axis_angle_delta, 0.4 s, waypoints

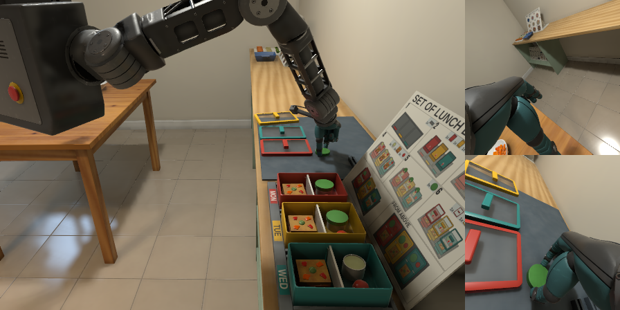R 522 -591 25, 3 0 -100, 100 -5 3, 28, tips 15 16 124, 15 73 125, 7 44 69, -10 40 61. L 380 382 238, 0 0 -100, -100 0 0, 96, tips 15 12 123, 21 -106 124, 4 -106 125, -13 -107 122. Base. Camera -469 -824 495, 77 45 -44, 49 -87 -3

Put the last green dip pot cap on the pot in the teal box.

right position: -0.5 -0.2 3.1; rotation: 0.03 -0.14 -0.99 0.5; gripper: 1.3; thumb: 0.0 0.5 0.0; index: 0.1 -0.4 -0.1; middle: 0.0 0.0 0.0; ring: 0.0 0.0 0.0
left position: 0.0 0.0 0.0
base: 0.0 0.0 0.0
